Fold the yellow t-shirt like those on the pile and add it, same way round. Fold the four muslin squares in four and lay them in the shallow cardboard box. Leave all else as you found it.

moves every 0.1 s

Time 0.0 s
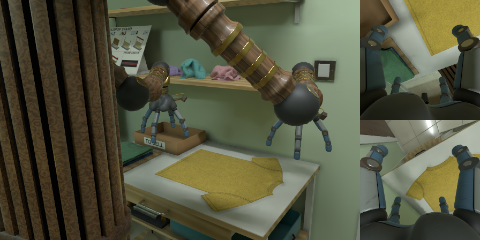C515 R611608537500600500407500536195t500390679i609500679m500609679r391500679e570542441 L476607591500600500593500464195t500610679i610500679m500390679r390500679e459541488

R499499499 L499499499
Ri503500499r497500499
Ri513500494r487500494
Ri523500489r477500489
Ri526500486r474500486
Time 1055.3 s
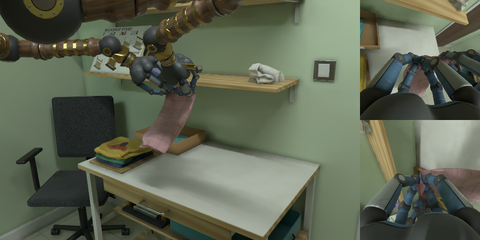C515 R506552552538571559411546501004t500489678i513502679m503512677r490498677e541465434 L485552568575563520564424501000t500504678i512499676m499486678r487501676e327505560

R457467445e503478486 L457467446
R450461437e501476488 L449461438
R493489492e500498500 L493489492
R540520551e499521512 L543520550
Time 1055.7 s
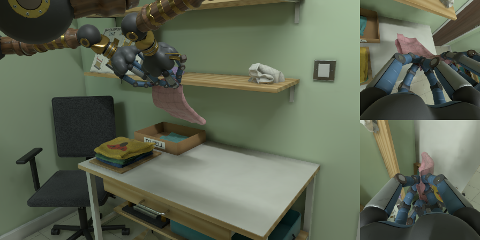C515 R495541539538569561412547501004t500489678i513502679m503512677r490498677e542458430 L474541555576561522563422500000t500504678i512499676m499486678r487501676e318503558

R549527557e498521513 L550527557
R526514527 L525514528
R502498501501499500500 L502499502
R493491491
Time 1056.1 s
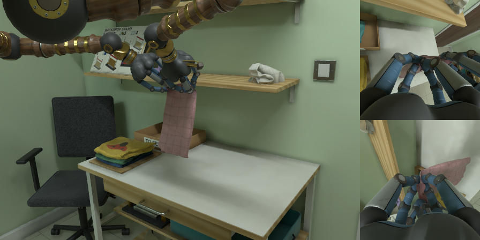C515 R506548552537571560411546501004t500489678i513502679m503512677r490498677e541463433 L485548568575563521564423501000t500504678i512499676m499486678r487501676e327503560

hold
hold
hold
hold
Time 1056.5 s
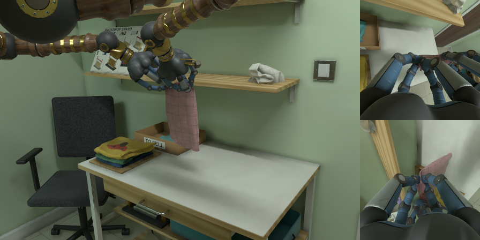C515 R505547551537570560411546501004t500489678i513502679m503512677r490498677e541463432 L484547567575562521564423500000t500504678i512499676m499486678r487501676e327503560

hold
R501499499 L500499498
R501499499 L500499499
R501501500 L502501500
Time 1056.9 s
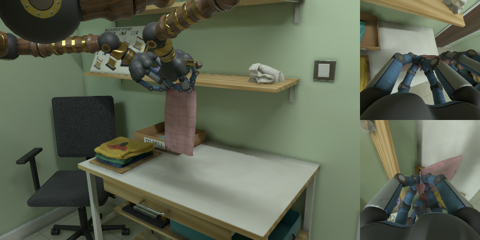C515 R505548552537570561411546501004t500489678i513502679m503512677r490498677e541463433 L485548567575562521564423500000t500504678i512499676m499486678r487501676e327503560

R502502501
R502501500 L502501500
L501500500
hold
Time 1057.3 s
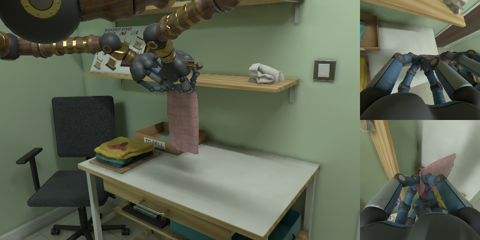C515 R506548552537570560411546501004t500489678i513502679m503512677r490498677e541464433 L485548568575562521564423500000t500504678i512499676m499486678r487501676e328503560

hold
hold
hold
hold
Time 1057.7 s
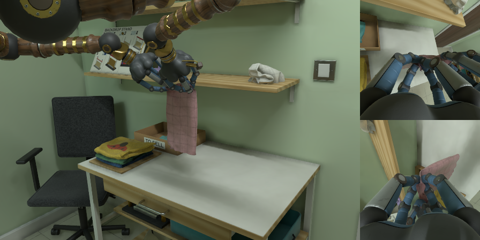C515 R506548552537570561411546501004t500489678i513502679m503512677r490498677e541464433 L485548568575562521564423500000t500504678i512499676m499486678r487501676e328503560

hold
hold
hold
hold
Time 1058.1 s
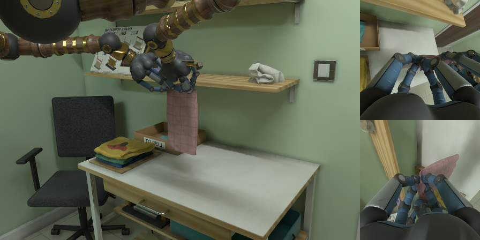C515 R506548552537570560411546501004t500489678i513502679m503512677r490498677e541464433 L485548568575562521564423500000t500504678i512499676m499486678r487501676e328503560

hold
hold
hold
hold
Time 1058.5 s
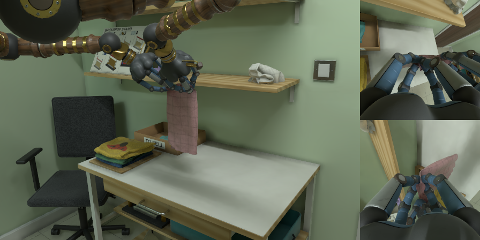C515 R506548552537570560411546501004t500489678i513502679m503512677r490498677e541464433 L485548568575562521564423500000t500504678i512499676m499486678r487501676e328503560

hold
hold
hold
hold
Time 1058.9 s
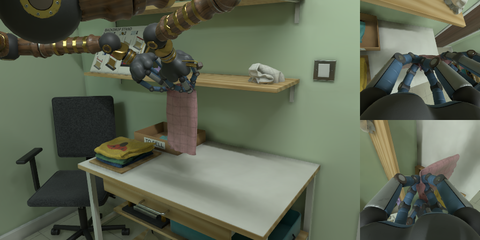C515 R506548552537570560411546501004t500489678i513502679m503512677r490498677e541464433 L485548568575562521564423500000t500504678i512499676m499486678r487501676e328503560

hold
hold
hold
hold
hold
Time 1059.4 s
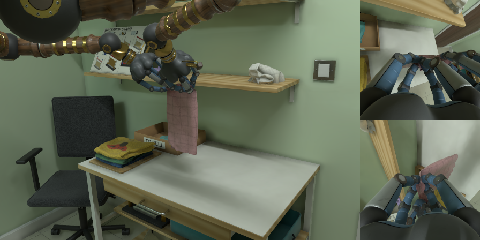C515 R506548552537570560411546501004t500489678i513502679m503512677r490498677e541464433 L485548568575562521564423500000t500504678i512499676m499486678r487501676e328503560

hold
hold
hold
hold
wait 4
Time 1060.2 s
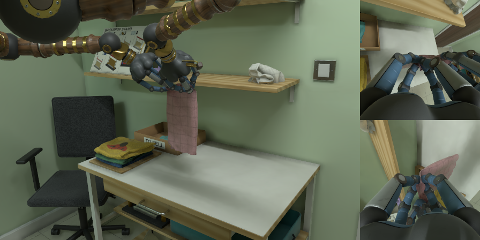C515 R506548552537570560411546501004t500489678i513502679m503512677r490498677e541464433 L485548568575562521564423500000t500504678i512499676m499486678r487501676e328503560

R492510489494500505500 L492510488494500505500
R487515483491500507500 L487515483491500507500
R503487503505500496500 L503487503505500496500
R523454527521500483500e498494502 L523453528521500484500e503519497
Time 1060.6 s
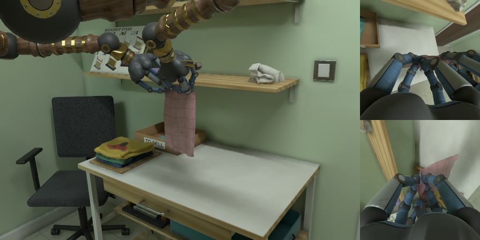C515 R506546552539568562412548502004t500489678i513502679m503512677r490498677e542464433 L485546568577560523562422498000t500504678i512499676m499486678r487501676e327502560

R527448532524500481500e497495504 L527447532524500481500
R504489505505500496500 L505490504505500496500
R480537474483500514500 L480538473483500514500
R474549465477500518500 L473549465477500518500
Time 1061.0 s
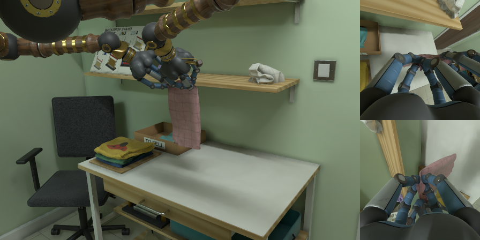C515 R505548551537571560411546501004t500489678i513502679m503512677r490498677e541463433 L484548567575563521564423500000t500504678i512499676m499486678r487501676e328503560

R495507492496500503500e499501502 L495507492496500503500
R520460524518500486500e498494502 L521460524518500486500e504517498
R526448532523500482500e498496503 L526449532523500482500e507525496
R504490504504500497500e499501501 L504490504504500497500e503505499
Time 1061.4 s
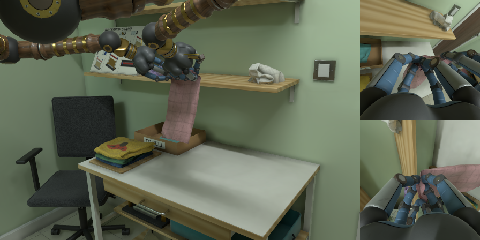C515 R511536559546554571418557509004t500489678i513502679m503512677r490498677e541461433 L490536575582548530554417487000t500504678i512499676m499486678r487501676e328507559

R480538473483500514500e501505500 L480537473483500514500e500482504
R474549465478500518500e501508501 L473549464477500518500
R495507492496500503500 L495507492496500503500
R520460524517500486500 L520461524518500486500
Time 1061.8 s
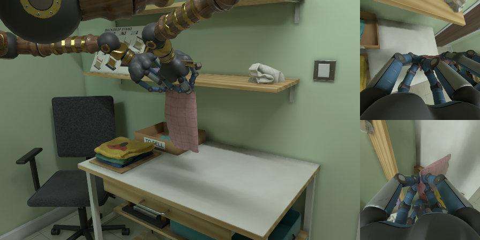C515 R506546552539567563413549502004t500489678i513502679m503512677r490498677e541463433 L486545568577559523562421498000t500504678i512499676m499486678r487501676e327502560

R526449532523500482500 L526450532523500482500
R505493506504500497500e499501502 L506493505504500497500e505505500
R484537478484500513500e500504502 L484536478484500513500e503485504
R484533478486500512500e501505501 L484533478485500511500e502486503
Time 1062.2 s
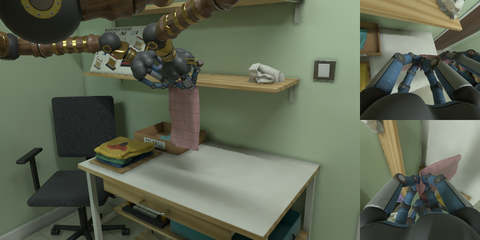C515 R507547553539568562412548502004t500489678i513502679m503512677r490498677e541462433 L486547569576560522562422498000t500504678i512499676m499486678r487501676e328503560

Re500503501 L493511491e503494501
R499500497499500501500 L499501497499500501500e505498501
L500499499500500501500e505499501
L500499499500500501500
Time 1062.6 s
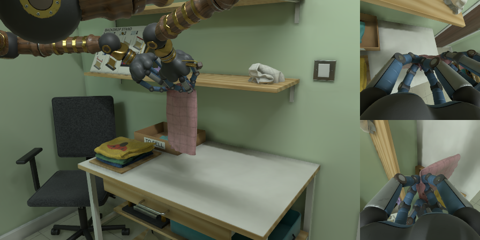C515 R506548552538570561411547501004t500489678i513502679m503512677r490498677e541462433 L485548568575562521563423500000t500504678i512499676m499486678r487501676e328502560

R500500499
hold
hold
R499498497 L499498498
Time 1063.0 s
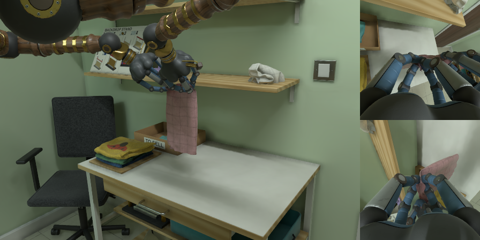C515 R506548552538570561411546501004t500489678i513502679m503512677r490498677e541462433 L485548568575562521564423500000t500504678i512499676m499486678r487501676e328502560

R498497496 L498497497
R498497496 L497497496
R498498496 L498497496
L499498497
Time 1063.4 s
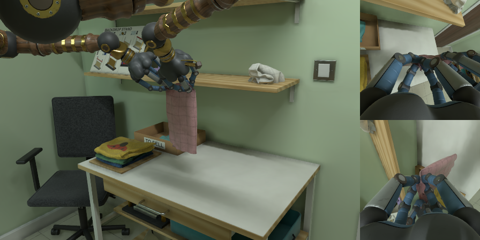C515 R505547551537570561411546501004t500489678i513502679m503512677r490498677e541462433 L484547567575562521564423500000t500504678i512499676m499486678r487501676e327501560

hold
R500499499
hold
hold
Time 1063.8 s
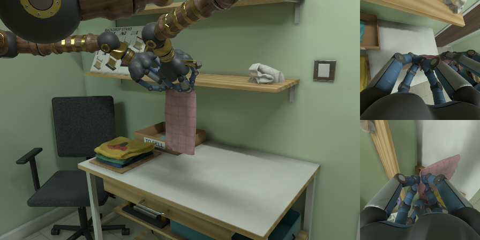C515 R505547551537570561411546501004t500489678i513502679m503512677r490498677e541462433 L484547567575562521564423500000t500504678i512499676m499486678r487501676e327501560

hold
hold
hold
hold
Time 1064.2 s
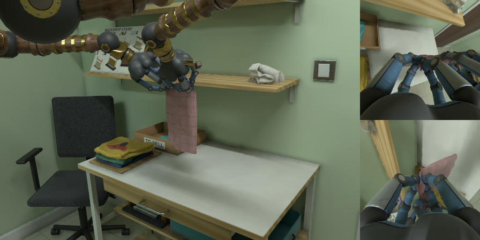C515 R505547551538570561411546501004t500489678i513502679m503512677r490498677e541462433 L484547567575562521564423500000t500504678i512499676m499486678r487501676e327501560

hold
hold
hold
hold
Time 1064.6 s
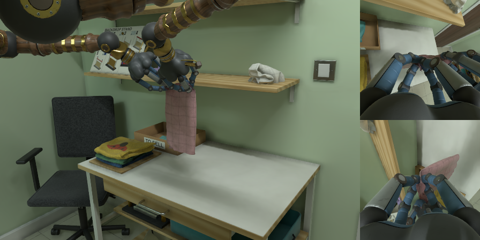C515 R505547551538570561411546501004t500489678i513502679m503512677r490498677e541462433 L484547567575562521564423500000t500504678i512499676m499486678r487501676e327501560

hold
hold
hold
hold
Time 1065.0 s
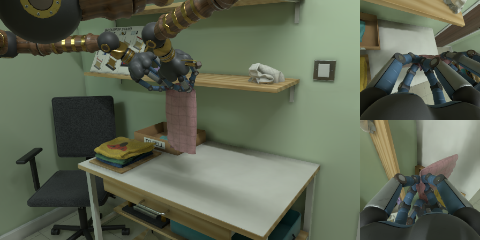C515 R505547551538570561411546501004t500489678i513502679m503512677r490498677e541462433 L484547567575562521564423500000t500504678i512499676m499486678r487501676e327501560

hold
hold
R494499499500500499500 L494499499501500499500
R487498500501500498500 L487498500502500499500
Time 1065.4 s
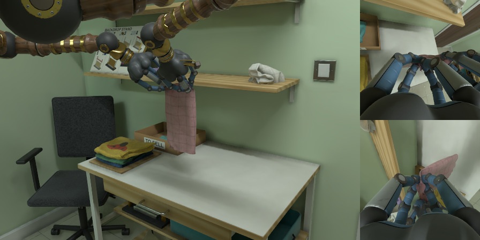C515 R503547551538570561412547501004t500489678i513502679m503512677r490498677e541462434 L482547567576562522563423500000t500504678i512499676m499486678r487501676e326502560

R479498501503500498500 L479498501503501498500
R473498502503500497500 L474498503503501497500
R471498502503500497500 L472498502503501497500
R472498502504500497500 L472498502504501497500e471494492
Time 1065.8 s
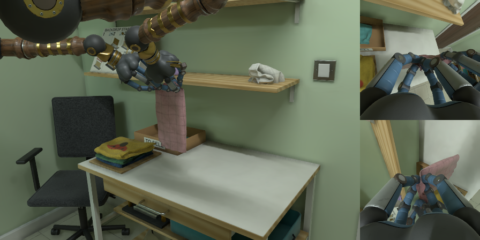C515 R492547553541565564414551503004t500489678i513502679m503512677r490498677e536464441 L471546568578557524560420495000t500504678i512499676m499486678r487501676e314503556

R473498502504501497500e485504522 L473498502504501497500e472485492
R473498501503501497500 L474498502503501497500e473480493
R473498502503500497500 L473498502503501497500e472482491
R473499502503500497500 L472499502504501497500e474487489
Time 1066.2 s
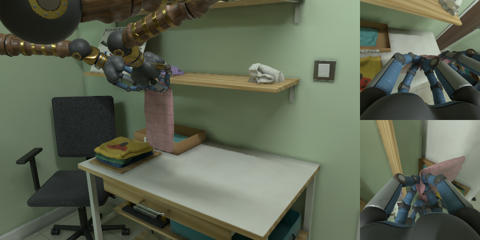C515 R480546554544560567416554506004t500489678i513502679m503512677r490498677e530465450 L459546570581552526556418490000t500504678i512499676m499486678r487501676e300497552

R473498501503500497500 L473498502504501497500e473488488
R473498501503500497500 L473498502503501498500e476487488
R476498502503501497500 L476498501503501498500e478491488
R479498501503501498500 L480499502503500498500e481497489
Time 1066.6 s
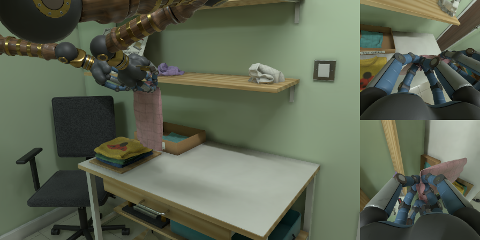C515 R468545555547555569418557510004t500489678i513502679m503512677r490499677e521467459 L447545571584547527553416485000t500504678i512499676m499486678r487501676e288493545

R485498500502500498500 L485499501502500498500e485499491
R490499500 L490498499e491498494
R495499499501500499500 L495499499e498498498
R499500498501500500500
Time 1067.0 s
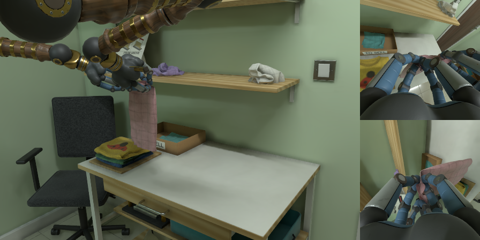C515 R464545556548553570420558511004t500489678i513502679m503512677r490499677e517468463 L443545572584546528551416484000t500504678i512499676m499486678r487501676e283492542

hold
hold
hold
hold
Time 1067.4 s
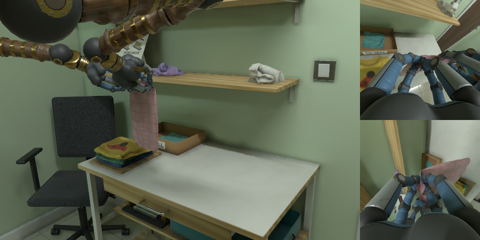C515 R464545556547553570419558511004t500489678i513502679m503512677r490499677e517468463 L444545572584546528551416484000t500504678i512499676m499486678r487501676e282492542

hold
hold
hold
B503503500
